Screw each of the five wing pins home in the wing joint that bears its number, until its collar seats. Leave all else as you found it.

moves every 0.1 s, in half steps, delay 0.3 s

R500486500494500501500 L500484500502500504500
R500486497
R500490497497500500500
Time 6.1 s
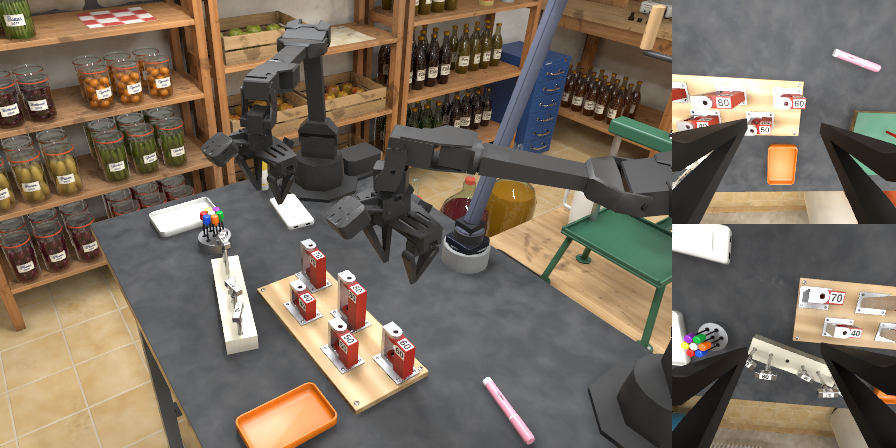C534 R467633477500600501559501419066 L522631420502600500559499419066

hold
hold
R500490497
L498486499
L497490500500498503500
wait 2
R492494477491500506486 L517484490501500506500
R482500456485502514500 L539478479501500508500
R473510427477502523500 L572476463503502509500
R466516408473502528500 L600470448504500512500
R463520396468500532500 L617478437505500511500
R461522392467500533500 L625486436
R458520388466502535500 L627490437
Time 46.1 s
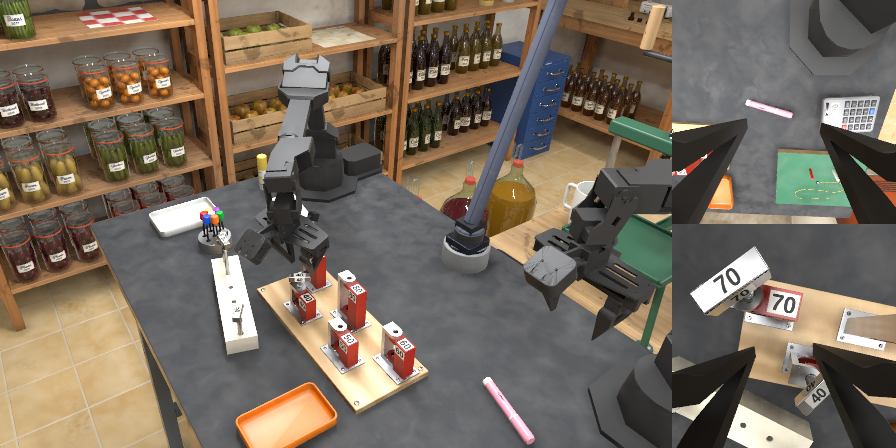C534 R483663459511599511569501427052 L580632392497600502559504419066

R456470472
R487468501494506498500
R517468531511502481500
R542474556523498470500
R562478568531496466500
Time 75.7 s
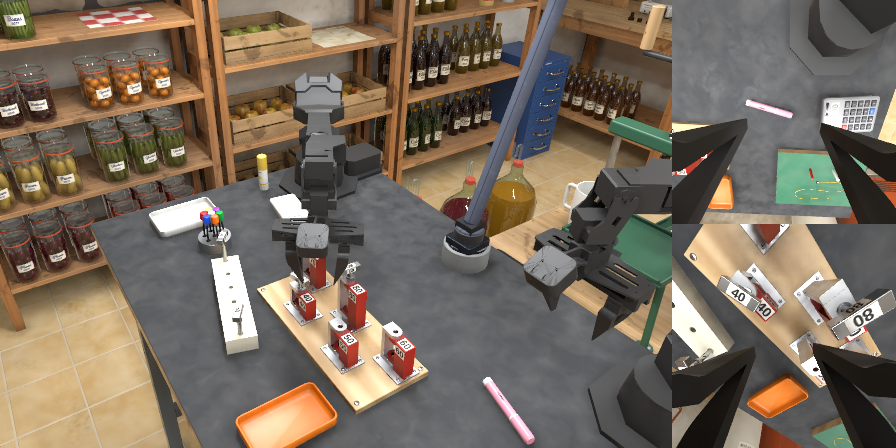C534 R491653437498599486599500483052 L580632392497600502559504419066

R579474565528492495500
R589474554522490493500
R590476538512488494500
R581476527506490495500
R556478522503490495500
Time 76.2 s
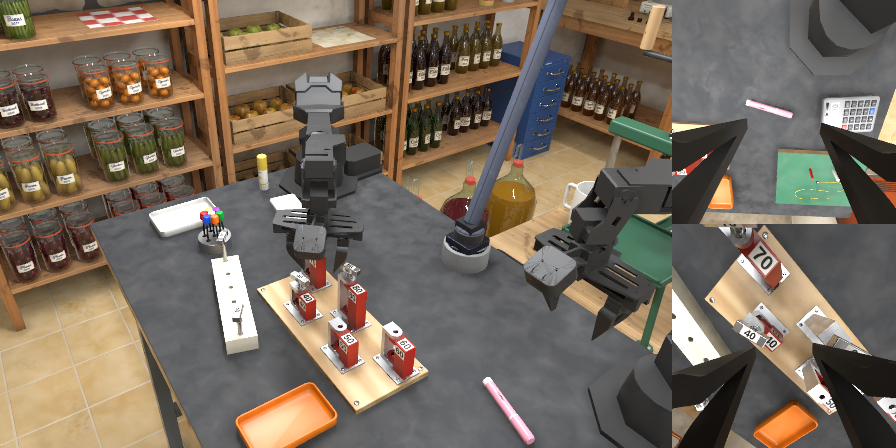C534 R493653447498600505598503479051 L580632392497600502559504419066

R533476516
R506472485486492500500
R478464451467496502500
R458460424454496502500
R443458417450496502500
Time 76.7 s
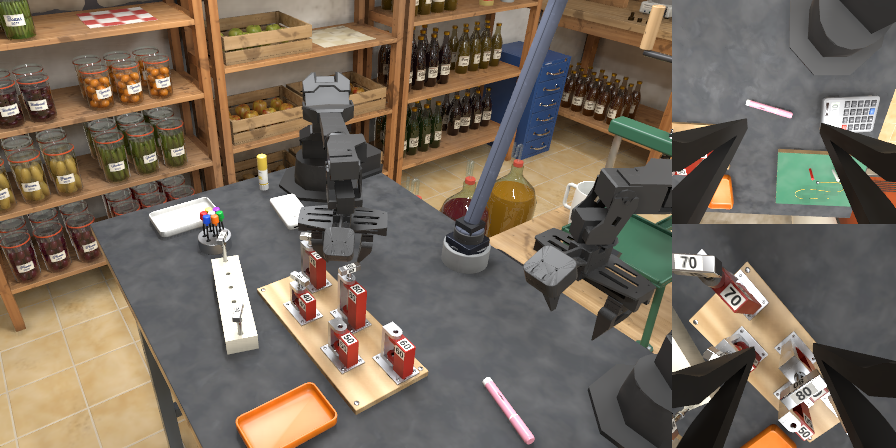C534 R504653452500599514599502484052 L580632392497600502559504419066

R427458423454500502500
R415460436463504504500
R413462454472504502500
R428462467477502501500
R451464473482500502500
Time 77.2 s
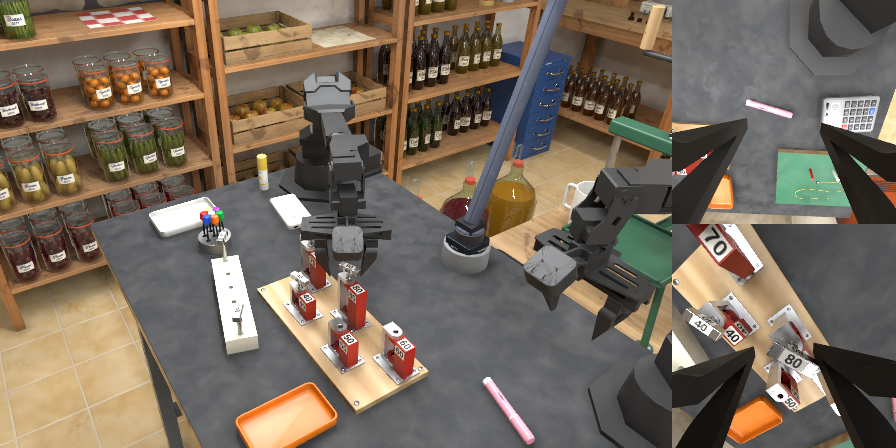C534 R503654442501600495600499492053 L580632392497600502559504419066

R478466482486500502500
R503464509499496502500
R524462539514492500500
R541466560524492500500
R561470569530490499500
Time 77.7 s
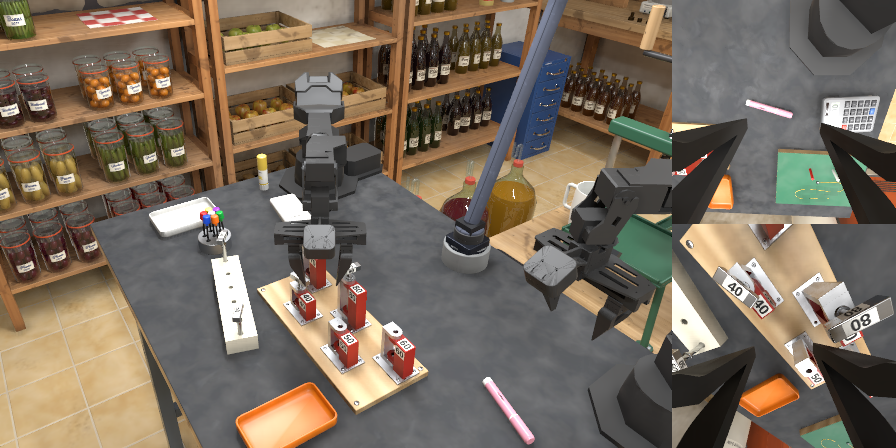C534 R492653436500599485600499492052 L580632392497600502559504419066

R577472561526486498500
R585472552518482498500
R590474536511482498500
R578474525504486498500
R560474522504484498500
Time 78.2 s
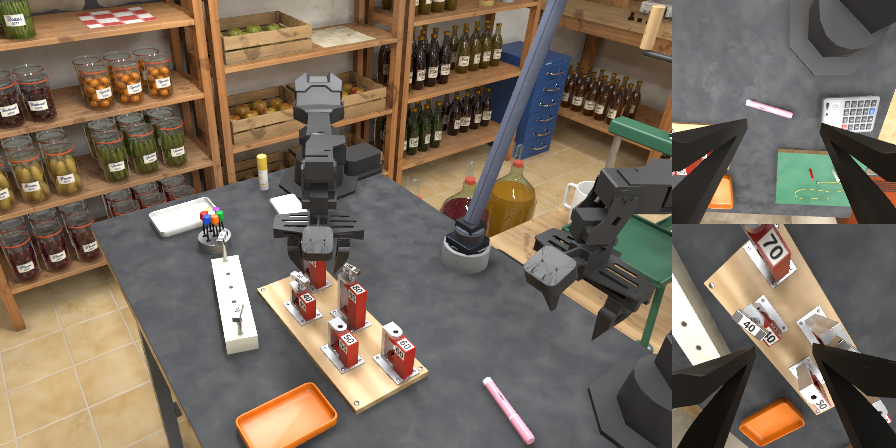C534 R493653446498600503600502492051 L580632392496600502559504419066

R537476516501482498500
R519472501494472498500
R503468482486466500500
R505464469478460497500
R514462463473456496500
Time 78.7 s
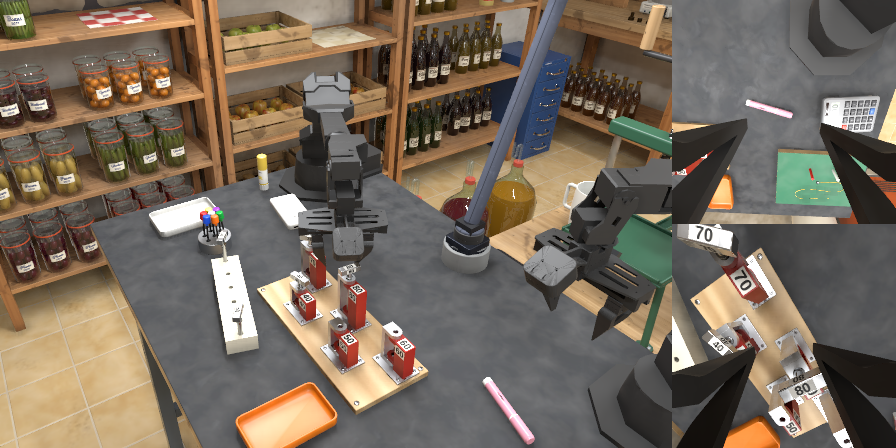C534 R503653451498599511600502501052 L580632392496600502559504419066

R520464460473452493500
R522464464474454492500
R519464472479464492500
R513464482483478496500
R507464490487490498482
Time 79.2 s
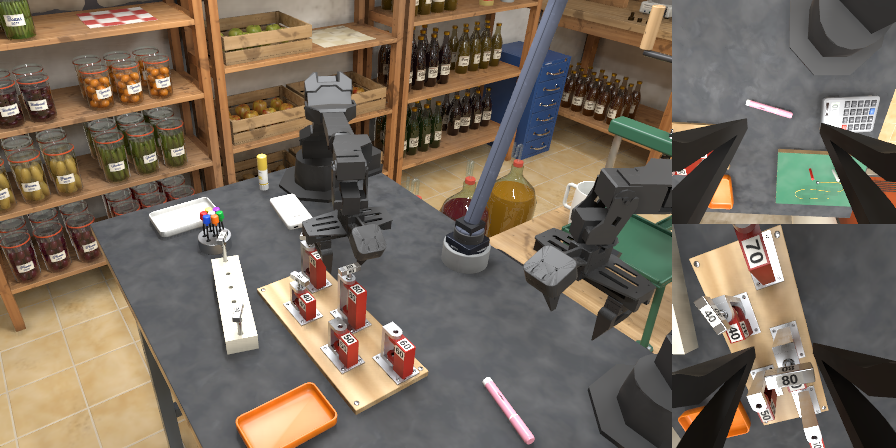C534 R504654447498600504596501528052 L580632392496600502559504419066

hold
R505464496
hold
R503462495491502499500
R503464495491514499500
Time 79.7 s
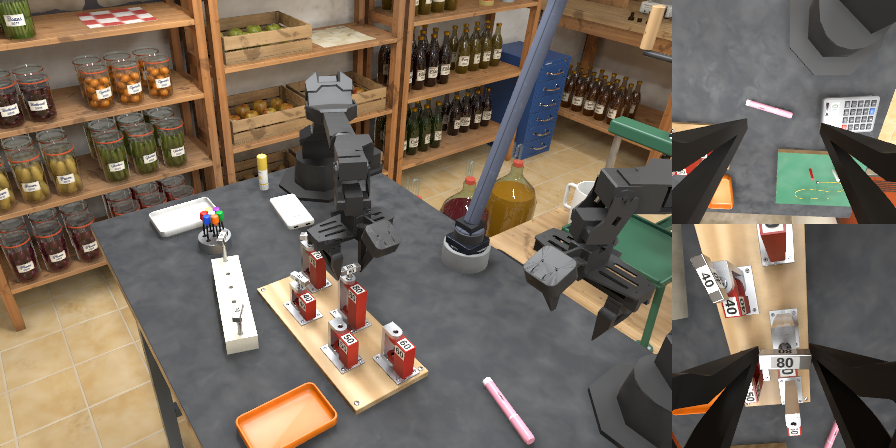C534 R506654444500600498590501543045 L580632392496600502559504419066

R502464494492530497492
R502464494492540497500
R500466493491544499500
R500466493491546499504
R500466493491546499500
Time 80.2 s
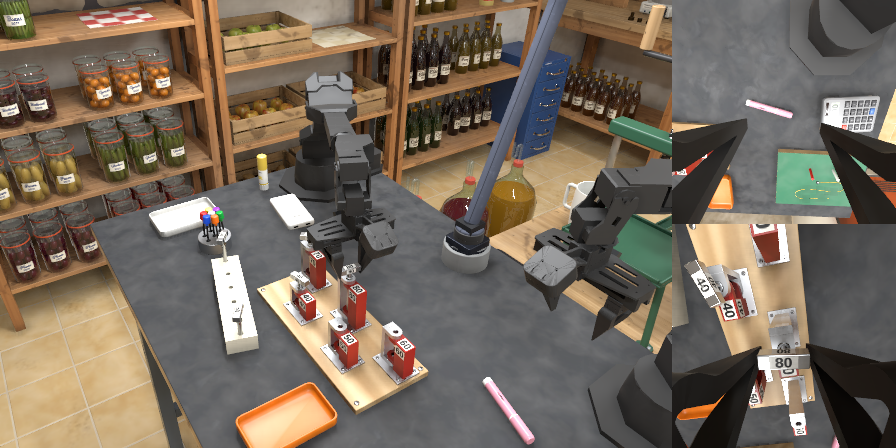C534 R506654444500600498594501534040 L580632392496600502559504419066

R500466493491548499500
R500466493491548499500
R499468494491548499500
R499468494492550497500
R499468494492550497500
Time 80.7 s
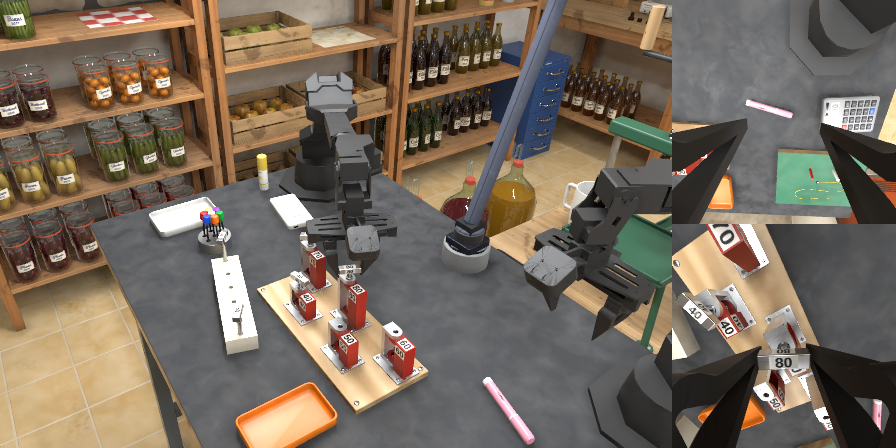C534 R506654444499600498600501507040 L580632392496600502559504419066

R499470494494550498500
R501470496494538498500
hold
R499470494493518500490
hold
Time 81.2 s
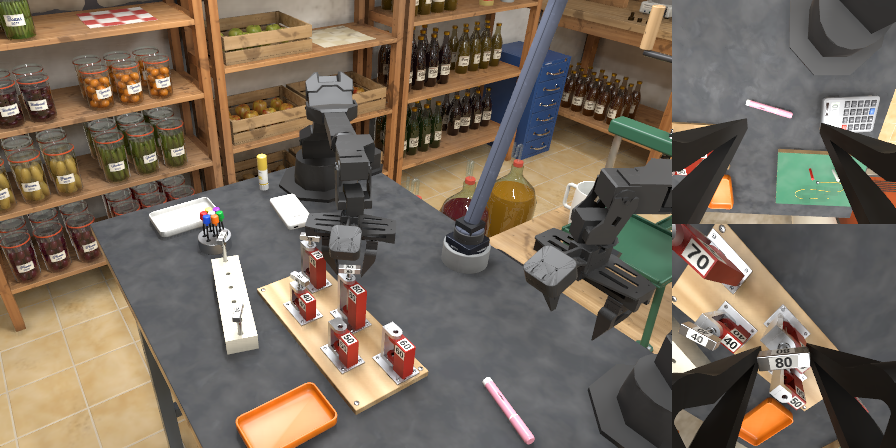C534 R506654444499600498598501478040 L580632392496600502559504419066

hold
hold
hold
hold
hold
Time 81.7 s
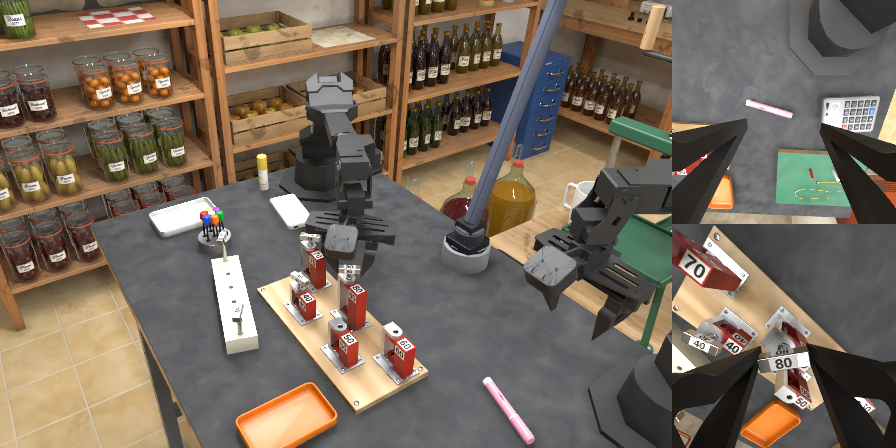C534 R506654444499600498596501471040 L580632392496600502559504419066

R500472493491506499510
R500472493491504499512
R500472493493498500500
R501470496
R500458497
R497446500
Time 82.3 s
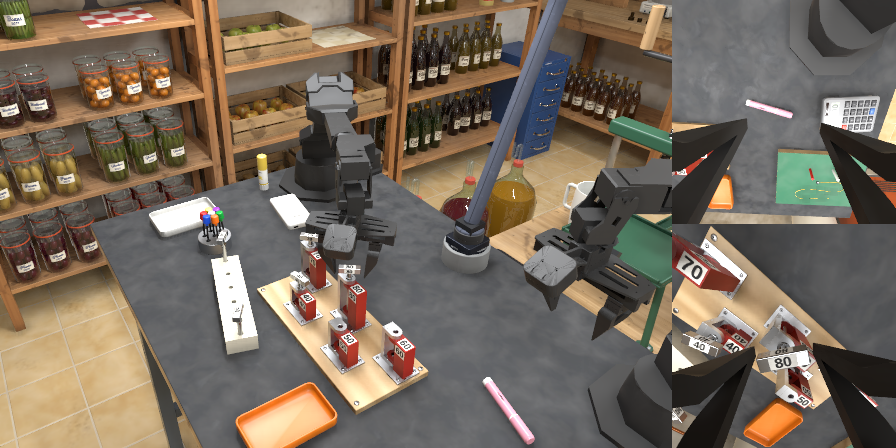C534 R506654444499600498595501469052 L580632392496600502559504419066

R489428509493504503500
R477416518489510505500
R461412524483520507500
R447414527478530511500
R433426526476536513500
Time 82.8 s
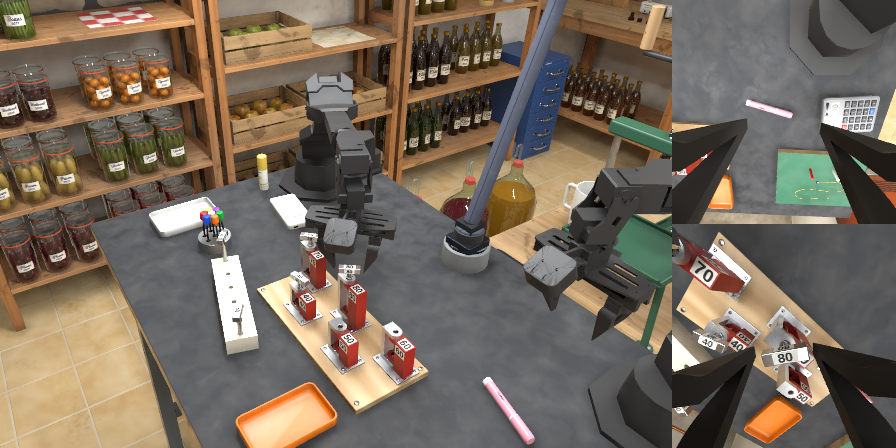C534 R505651445498600499595502469052 L580632392496600502559504419066

R427442527478538514500
R431450530480536515500
R435454530480536515500
R439458531480536515500
R439460531480536515500
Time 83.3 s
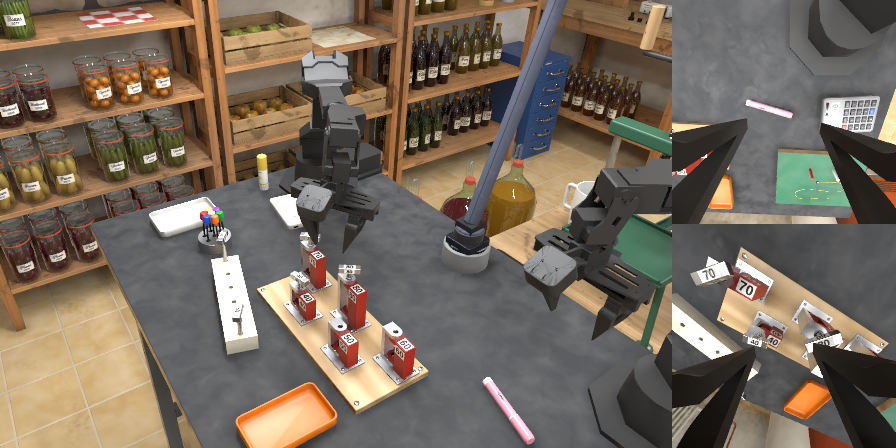C534 R495643450489599492586506450052 L580632392496600502559504419066

R438462533479536517500
R436464533480536518500
R434466535480538518500
R433468536481538516500
R433470536480536515500
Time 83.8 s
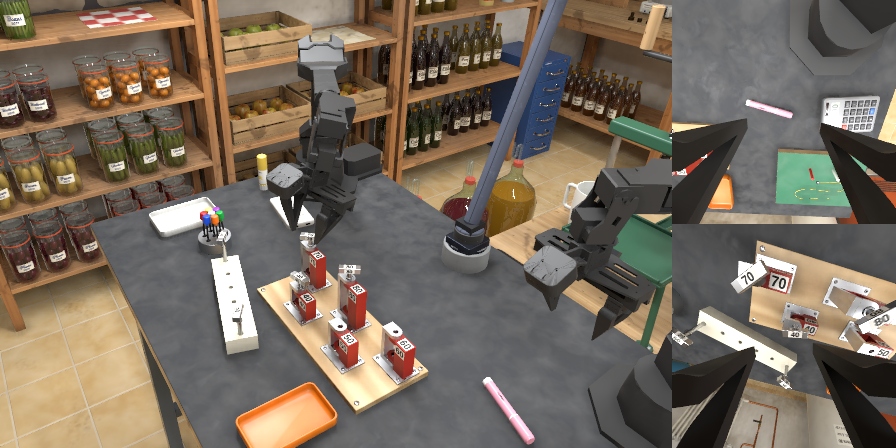C534 R485641456477597489572509431052 L580632392496600502559504419066

R432470535479536517500
R432470535479536517500
R433470534480536518500
R434470535481536516500
R436472536481536516500
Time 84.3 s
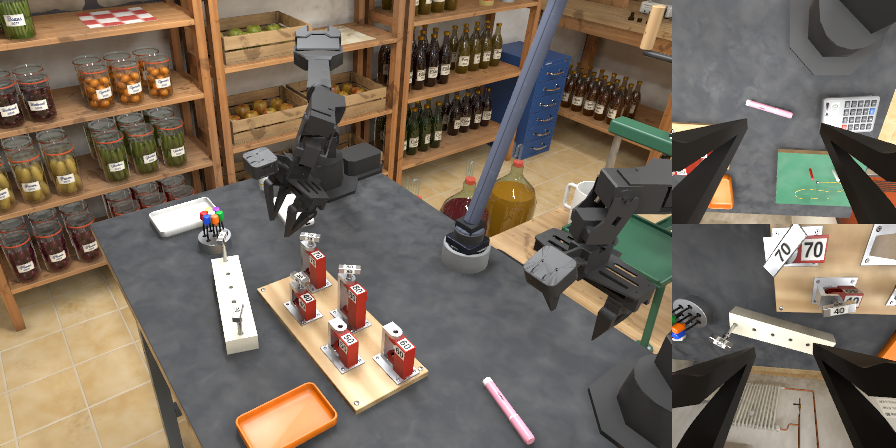C534 R473641463463592489550509414052 L580632392496600502559504419066

R436476536481536516500
R436480536480536518500
R436488536482536519500
R435498538483536517500
R433516536486536517500
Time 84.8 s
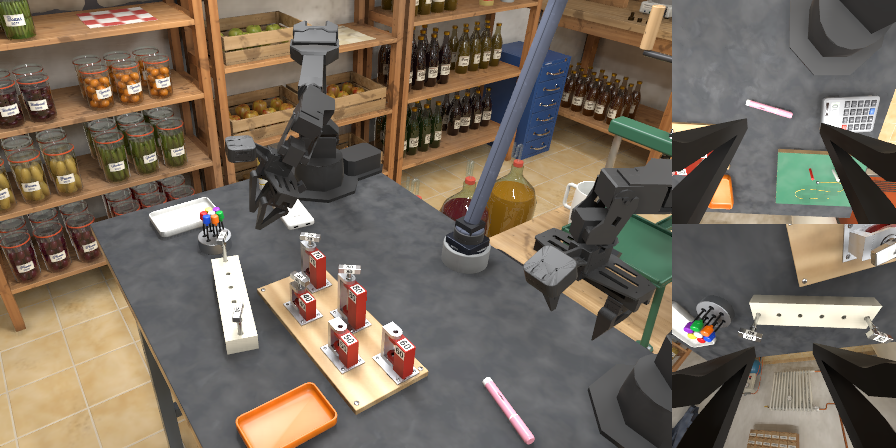C534 R459641470450586493522505403052 L580632392496600502559504419066

R433532536486536517500
R437538534486536517500
R446540528489532516500
R458536522492522511500
R470528515
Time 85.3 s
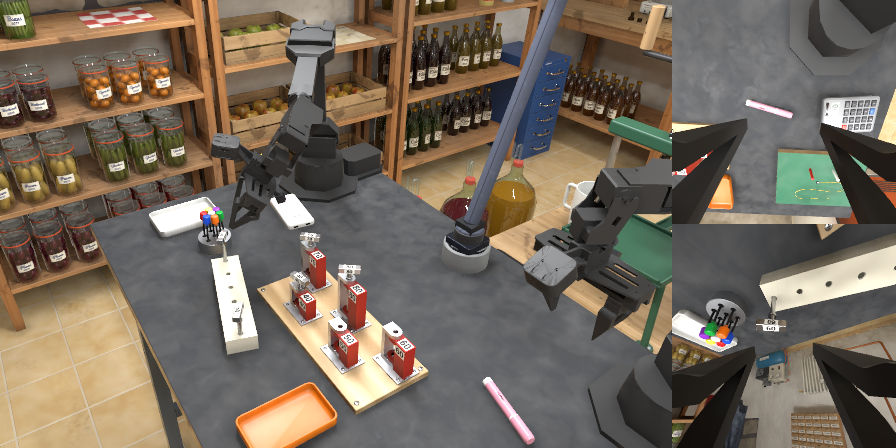C534 R447646477440580501495497400052 L580632392496600502559504419066

R480516508
hold
hold
R497496498
hold
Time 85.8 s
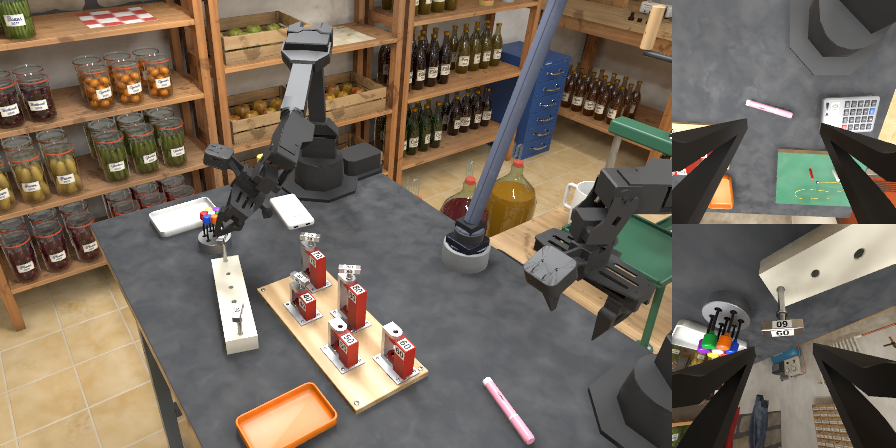C534 R441653482436577506483493402052 L580632392496600502559504419066

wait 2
R498504496
R498514496499498502500
R498524496499496502500
R500526497
R500522497
R499518494
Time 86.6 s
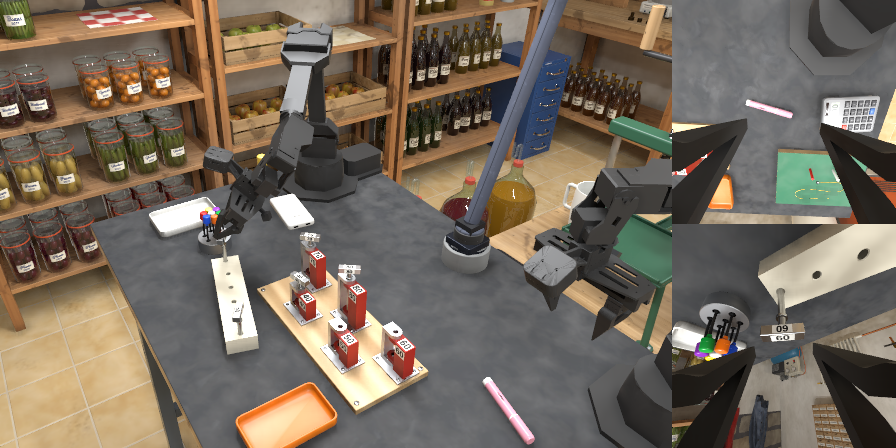C534 R440655481436576506483493402052 L580632392496600502559504419066

R499510494
hold
R500498497
hold
R500494497499498502480
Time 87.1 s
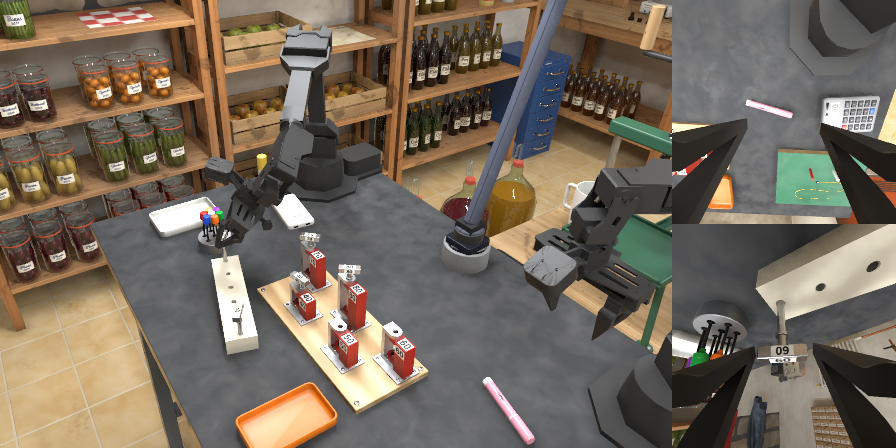C534 R440660481436576505484493402052 L580632392496600502559504419066

hold
hold
hold
hold
hold
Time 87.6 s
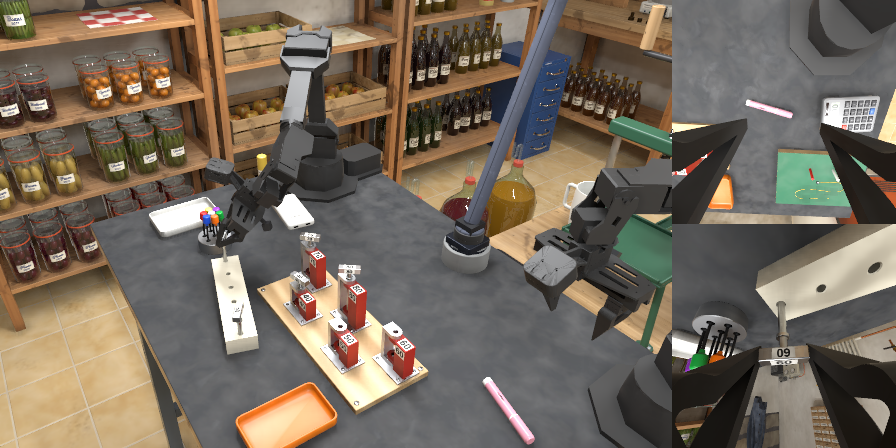C534 R440660481436576505484493402040 L580632392496600502559504419066

R500494497499498502490
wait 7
R499472494494500501500
R500452493492500501500
R501434491
R500418490
R499412492
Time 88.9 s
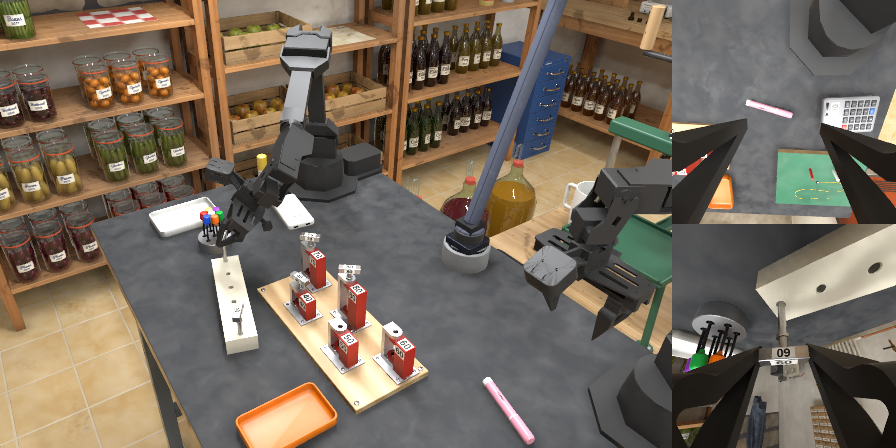C534 R440660481435576505484493401039 L580632392496600502559504419066

R500414493
R508414489491494503500
R518414478491486503500
R535416464489474502500
R550420452489464502500
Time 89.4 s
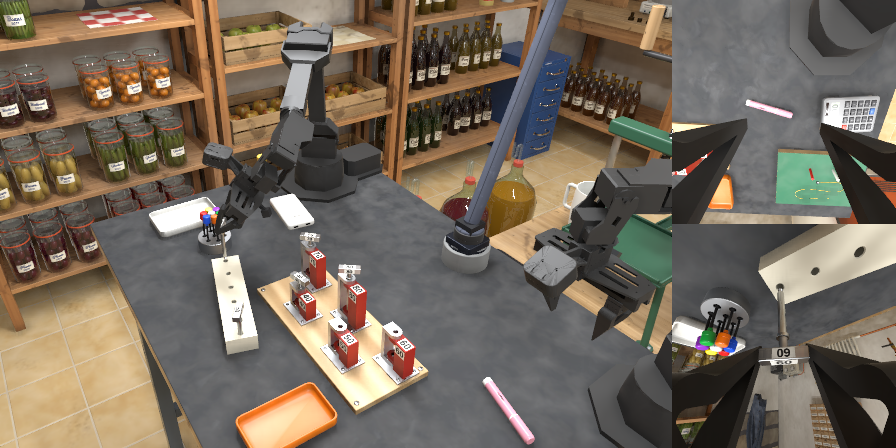C534 R440651481436576505484493401039 L580632392496600502559504419066

R558424445489458502500
R562426443489454502500
R563428441487454501500
R564430442487456501500
R560434445487458501500
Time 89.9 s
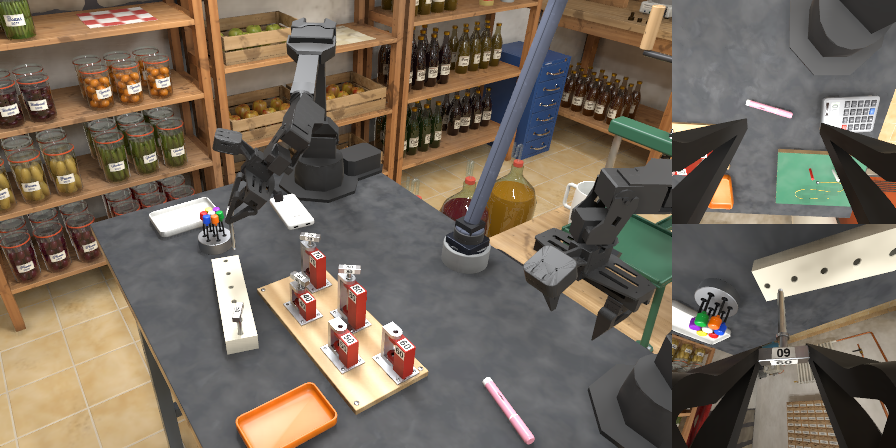C534 R448642475436576492504494400039 L580632392496600502559504419066

R558440448487458501500
R557446450487456501500
R555452448490456500500
R558464448490456500500
R560476445493456500500
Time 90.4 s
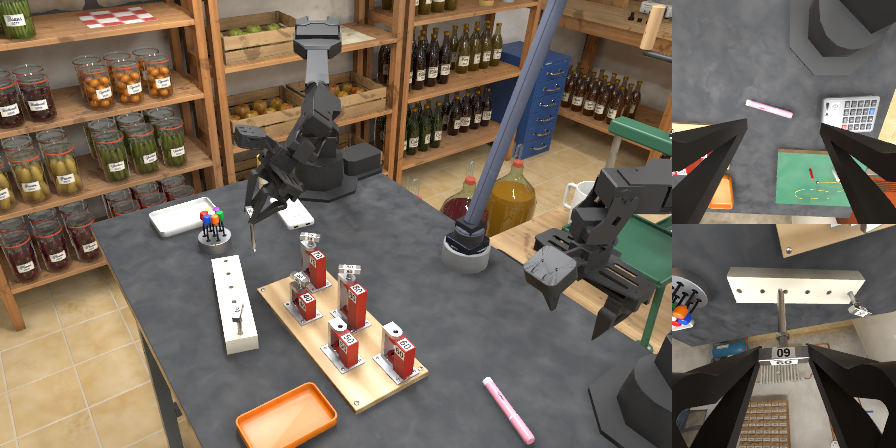C534 R460637465441576473534493406039 L580632392496600502559504419066

R562482443493456500500
R562482443494456501500
R563484444494456501500
R563480444493456500500
R563478444491456499500
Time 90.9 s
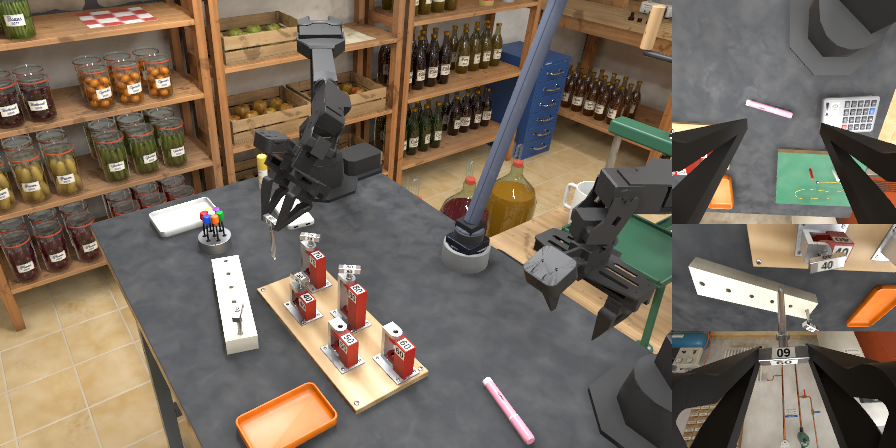C534 R471635456452576457561493421039 L580632392496600502559504419066

R563476444491456499500
R563478444492456497500
R565478445494456498500
R565476445494456498500
R567476446491456499500
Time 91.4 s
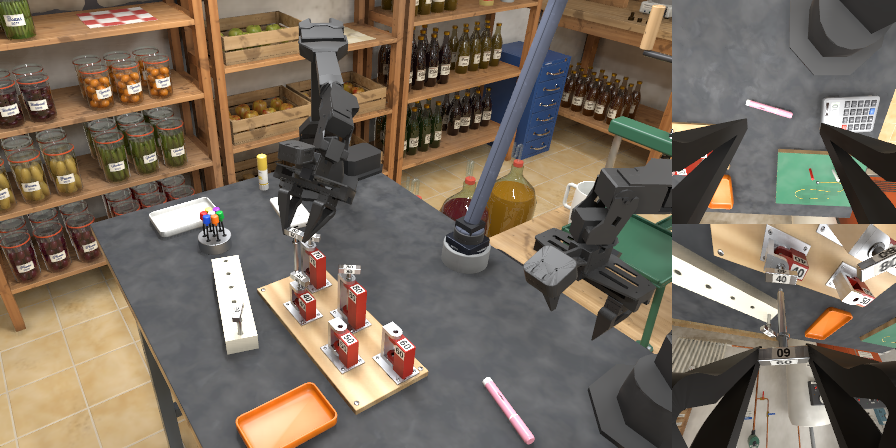C534 R482636446467576444582494443039 L580632392496600502559504419066

R567476446491458499500
R565474448492458497500
R563474449492458497500
R561474450492458497500
R558474452492458497500
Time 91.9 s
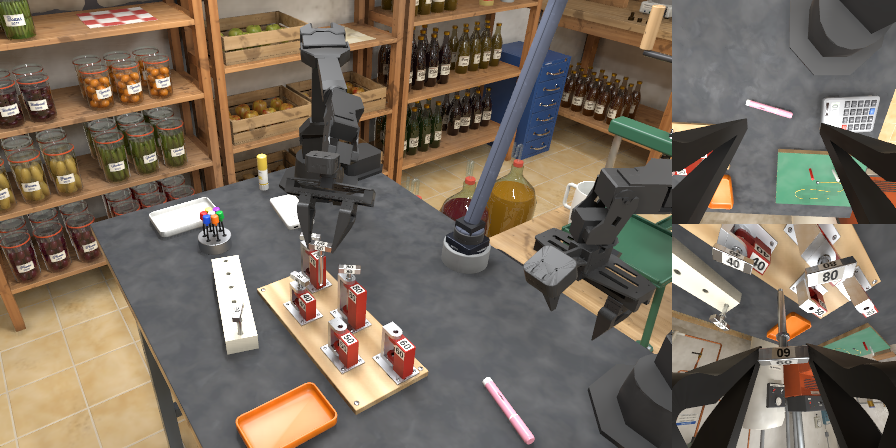C534 R494636437485576436595494471039 L580632392496600502559504419066

R556474454495460497500
R559474453495460497500
R562474453495460497500
R563474451495460497500
R565472452495458497500
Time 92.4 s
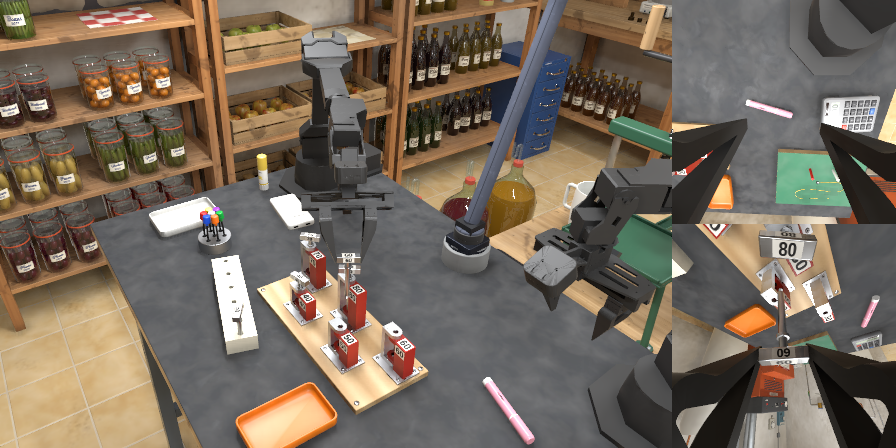C534 R506635429505576435600495501039 L580632392496600502559504419066

R562472456495458497500
R560472459495458497500
R552474463495464497500
R545476470495470497500
R534482475495480497500
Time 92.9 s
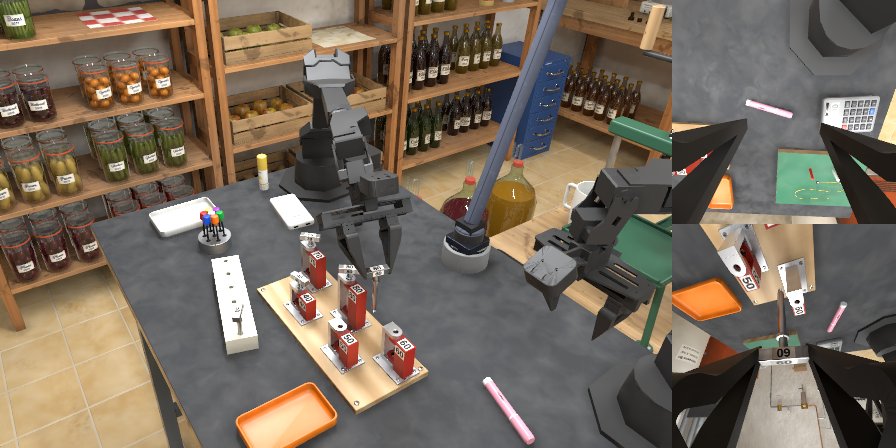C534 R517635420523576439595495530039 L580632392496600502559504419066

R528486481
R519486487
R515480493494496498500
hold
R507472497
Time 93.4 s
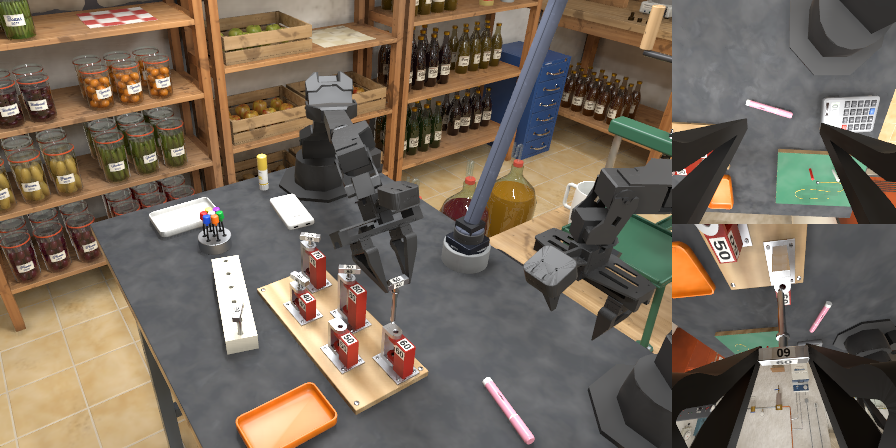C534 R524637415533576444589494545039 L580632392496600502559504419066

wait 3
R504474498
R504476498492500497500
R504480498
R504484498
R504482498
R503480500
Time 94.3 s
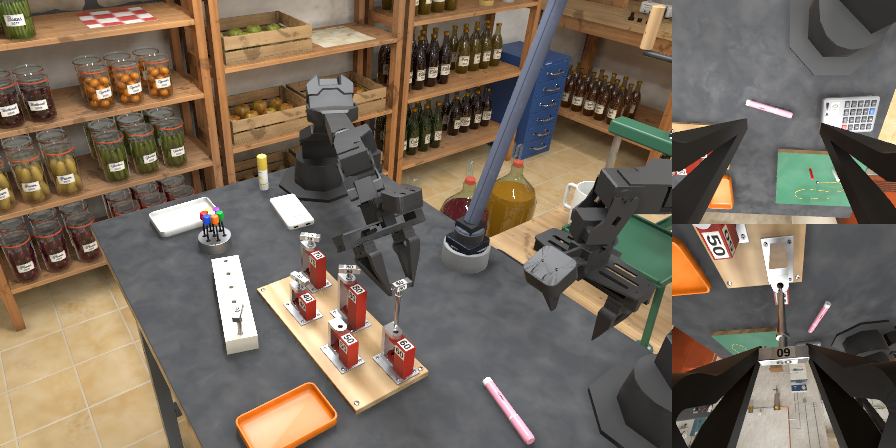C534 R525638415534576444588494546039 L580632392496600502559504419066

R503480500
R503478500
hold
hold
hold
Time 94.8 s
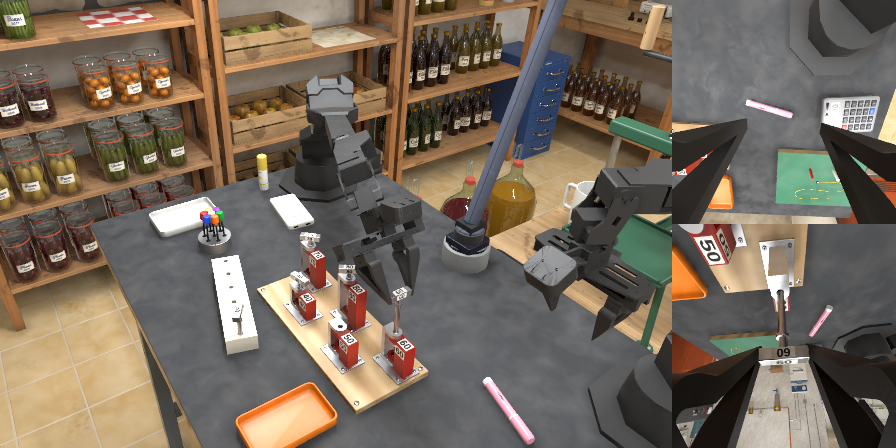C534 R525642414534576444589494546039 L580632392496600502559504419066

hold
R503480500493490500500
R501502498493480500500
R501528498494474501500
R500550500500474500500
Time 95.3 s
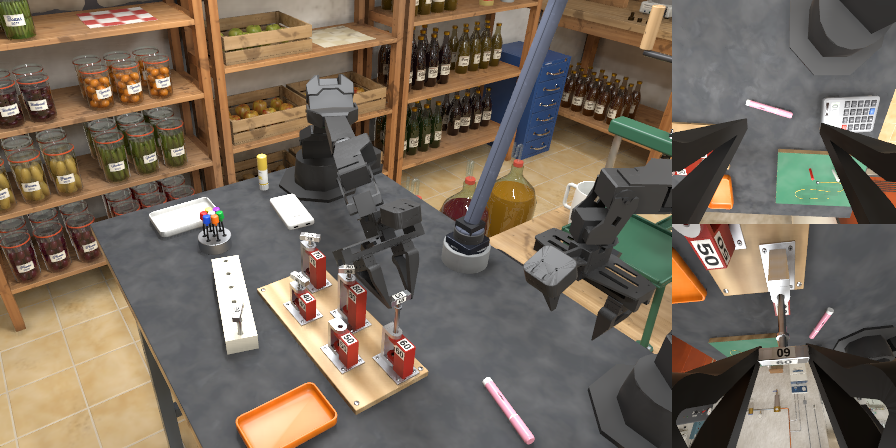C534 R525644414534576444588494546039 L580632392496600502559504419066

R498552499500482500500
R497562500
R497570500
R499576502
R496574502
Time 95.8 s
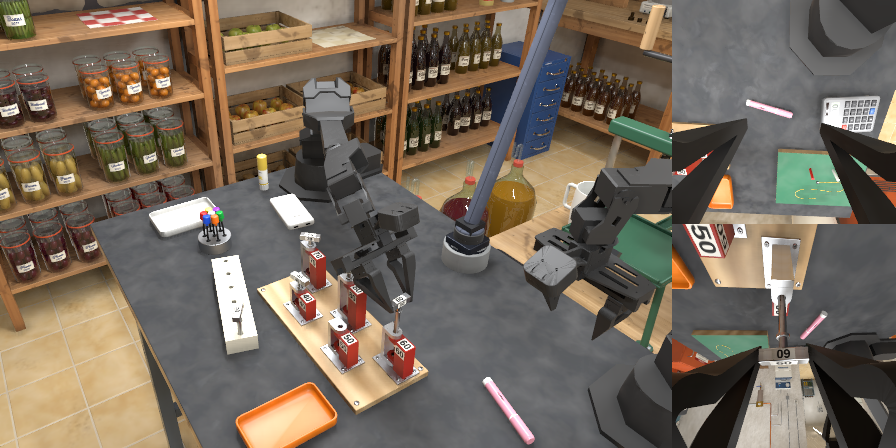C534 R525645414543573447581495558039 L580632392496600502559504419066

hold
hold
hold
R498492499497502500510
R498492499497502500508
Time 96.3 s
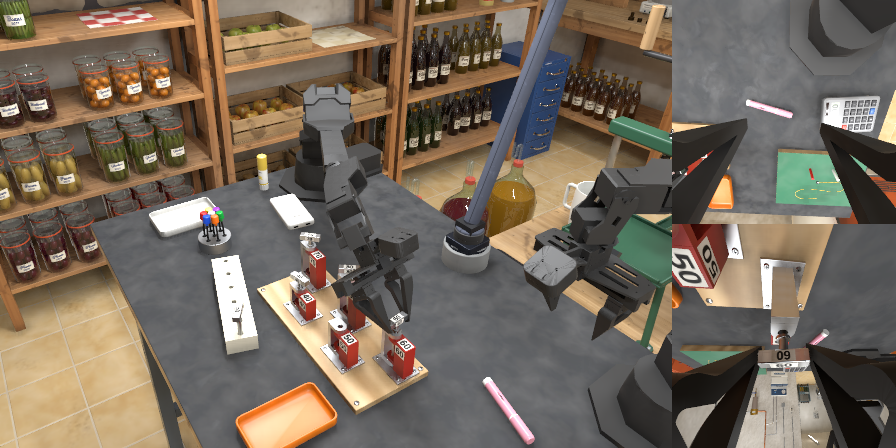C534 R525656414542575450580495560039 L580632392496600502559504419066

hold
hold
R502480497496500499505
hold
hold
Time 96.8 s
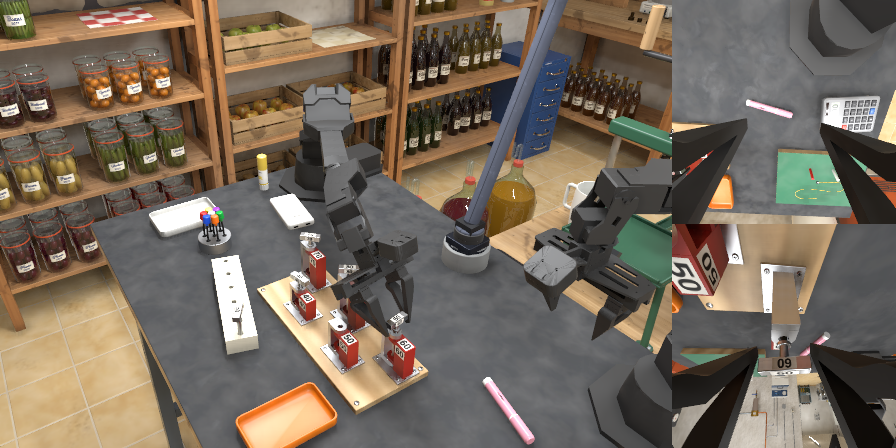C534 R525658414542576450580495560047 L580632392496600502559504419066

hold
R502472497 L494494501500502503486
R501436496491500499500 L482496509499510504500
R501398498488502499500 L464500516499520504500
R494382515491506499500 L446504526498532506500
R485380539494510498500 L437506531498538506500
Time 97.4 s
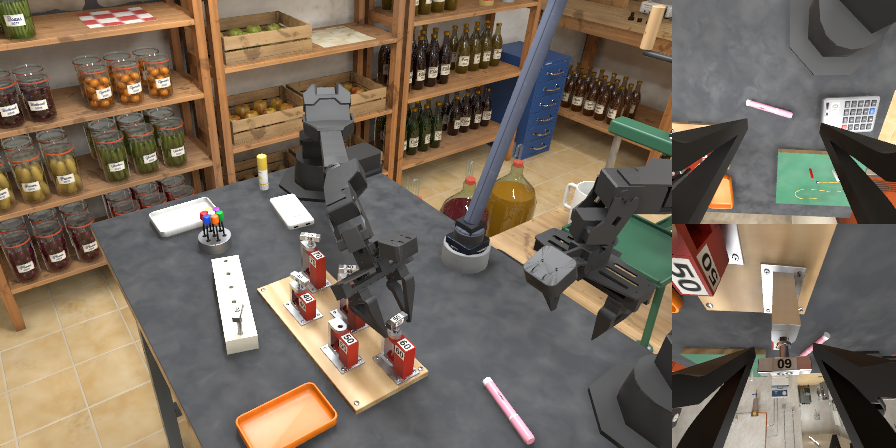C534 R525658415542576450580495560052 L580632392496600502558504419061

R472390571500516500500 L433508534498540506500
R459416598506524502500 L434510535499540504500
R448430613510528502500 L434510535499542504500
R443436621512530504500 L434510535499542504500
R439444626514532505500 L434508535499542504500
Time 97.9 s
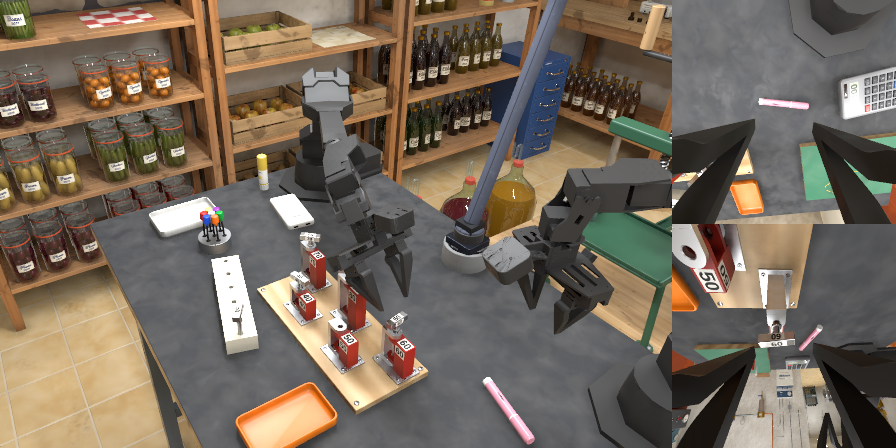C534 R523648422539578451583493555052 L570635397496600502539504408052

R438452627514532505500 L432508535498542506500
R438460627515532503500 L432508535498542506500
R440464629515530503500 L430508537498542506500
R440468629517532504500 L430508537499542504500
R441470630518532505500 L430510537499542504500
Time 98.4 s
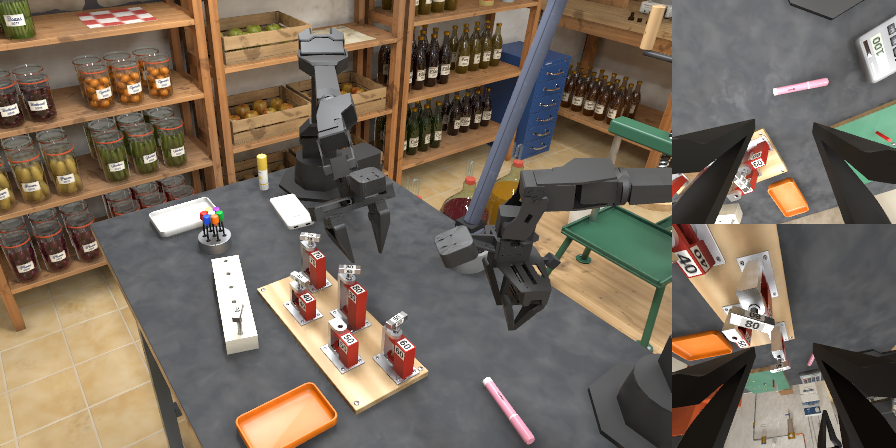C534 R512643446526586456593489534052 L559638403497600502510503401052

R443470631518532505500 L433510536499542504500
R445470632518530505500 L436510536500542507500
R443470634517530504500 L437508539500542507500
R443470634517530504500 L434508539500542507500
R442472633518532505500 L435506538499542504500
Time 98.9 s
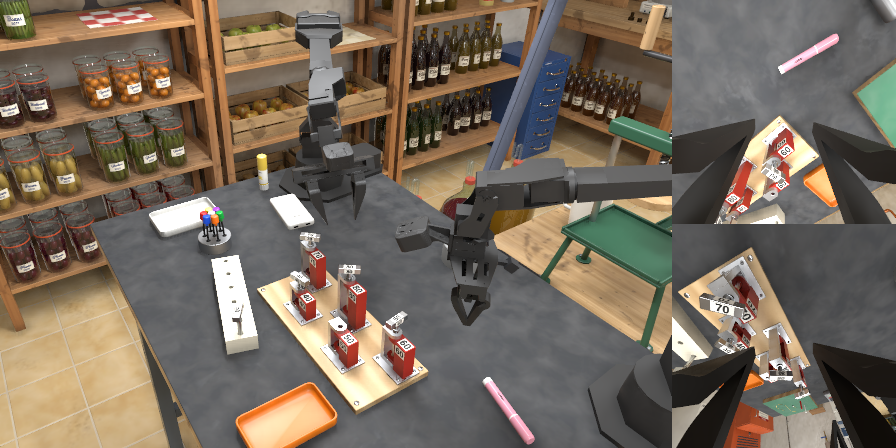C534 R501641471515593465599488510052 L547642410497600502480502402052

R445474632519532504500 L442506535499540504500
R443474634521532505500 L452506527499530504500
R443474634521532505500 L465508519499518504500
R443474634521532505500
R445476632521532505500 L484496509
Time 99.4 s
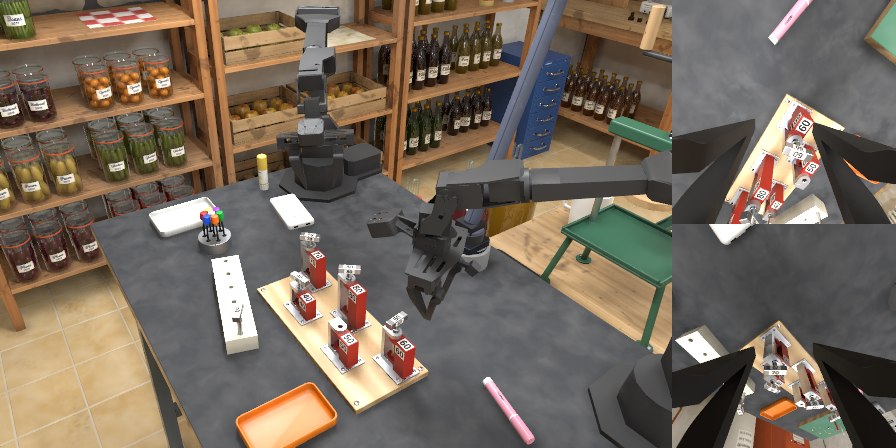C534 R490638497506597477599491487052 L536646417496600503453501412052

R449478625519530504500
R453480616518530505500 L489490505
R465484592514522505500
R475488568509514504500
R485492539
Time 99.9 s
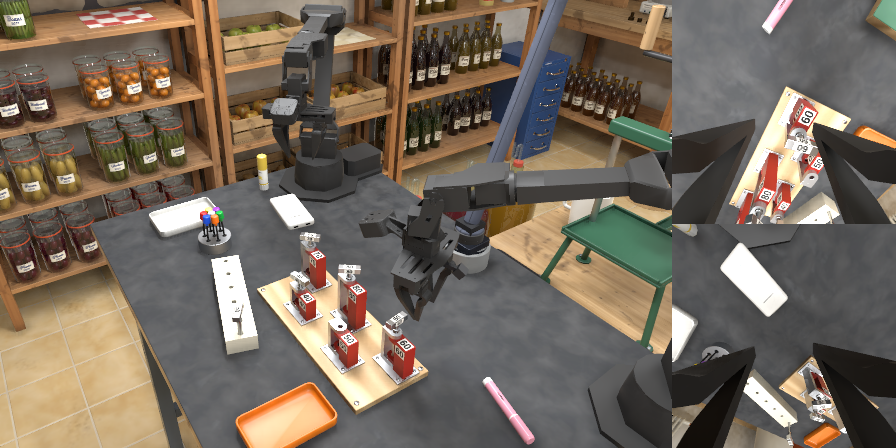C534 R481634520500600491594497467052 L533648418497600502448500414052

hold
R496494509500502500500
hold
hold
hold
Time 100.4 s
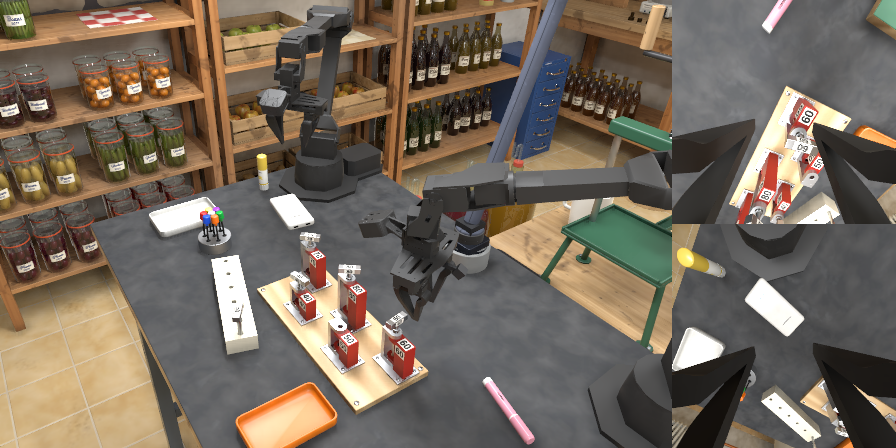C534 R476633533498600498591501458052 L533648418497600502448500414052

hold
L496492502495500497500
L500496500491500489500
L506502499487500481500
L506508499488502479500
L503516500490502486500
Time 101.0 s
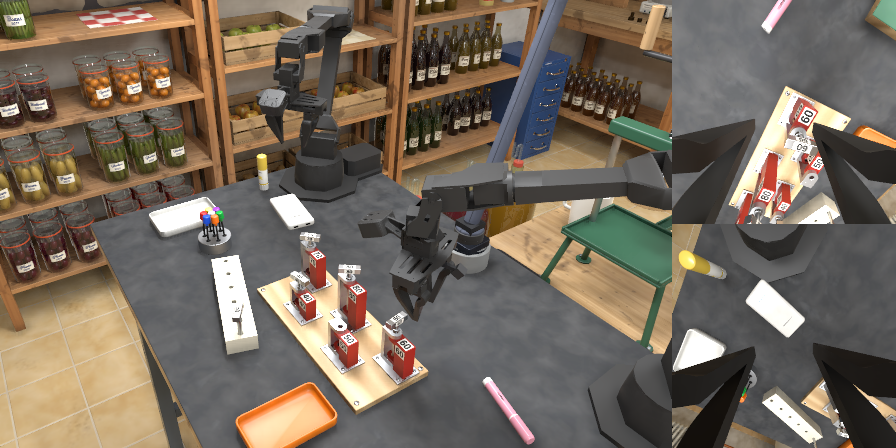C534 R475633533498600498590501457052 L533648418498600501448500414052

L497524500
L494526501
L491522503500500503500
L470508511509500516500
L447492524517500529500
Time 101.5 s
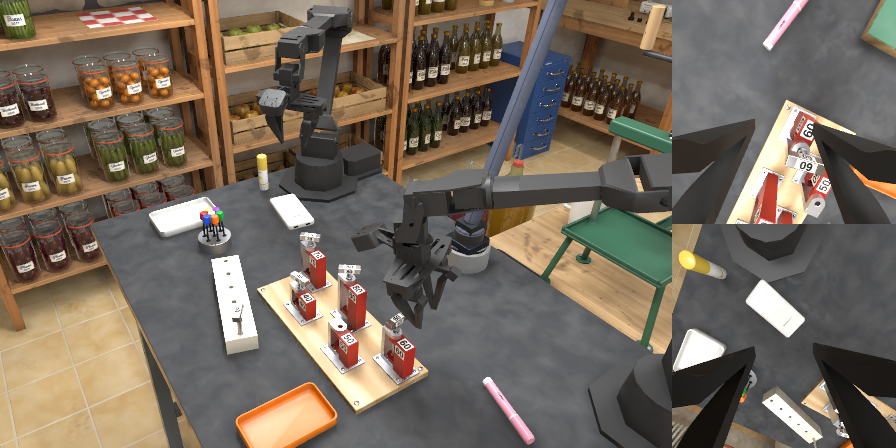C534 R475633533498600499590501457052 L534652417510599494448500415052

L436486543524500536500
L438484557525498537500
L452484569523500533500
L467484579519504528500
L478486563514504522500
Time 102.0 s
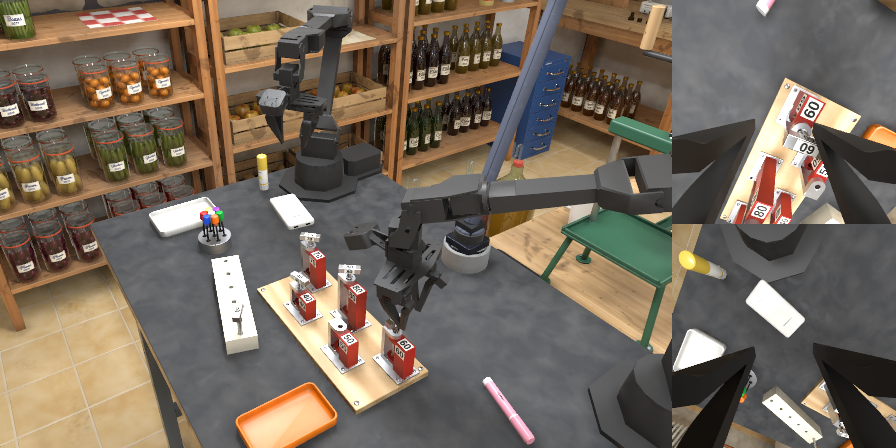C534 R475633533498600499590501457052 L528655420500600500448500415052

L486486541510506514500
L511488512500504500500
L535488485489500485500
L553492462481500472500
L559494436477496467500
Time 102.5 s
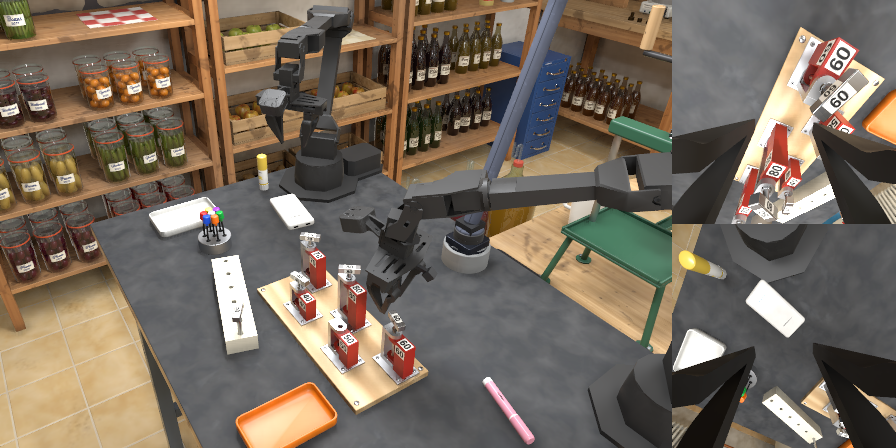C534 R475633533498600499590501457052 L521655430484598511448501415052

L541494409478492472500
L524492402482492480500
L518492429486494485500
L512490455491492492500
L483486486501492508500
